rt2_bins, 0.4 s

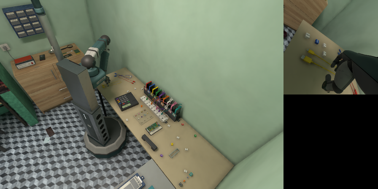R 309 80 47, 9 -19 -98, 84 55 -3, 16, tips 18 25 107, 17 69 108, 6 44 74. Base. Camera -597 -919 1249, 59 35 -73, 53 -85 1

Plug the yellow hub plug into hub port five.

0 119 149 122 134 127 140 213 128 128 128 128 128 128 128 128 128 128 128 128
